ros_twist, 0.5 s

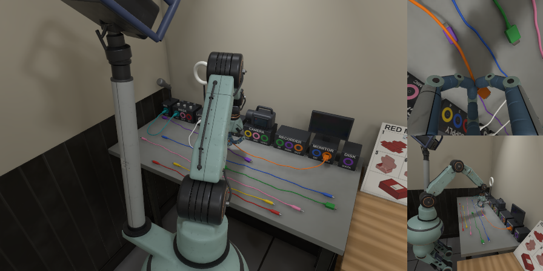R 497 174 64, 2 4 -100, -37 93 3, 2, tips 0 -11 130, 8 5 134, -7 -2 131. Base. Camera -437 -279 786, 70 46 -54, 52 -85 -4

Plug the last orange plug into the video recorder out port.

twist: {linear: {x: 0.000, y: -0.001, z: 0.043}, angular: {x: 0.00, y: 0.00, z: 0.00}}
gripper: {position: 0.000}
thumb: {thumb_x: 0.000, thumb_y: 0.003, thumb_z: 0.000}
index: {index_x: -0.005, index_y: -0.002, index_z: -0.002}
middle: {middle_x: 0.002, middle_y: -0.001, middle_z: -0.002}
cmd_vel: {linear: {x: 0.000, y: 0.000}, angular: {z: 0.000}}
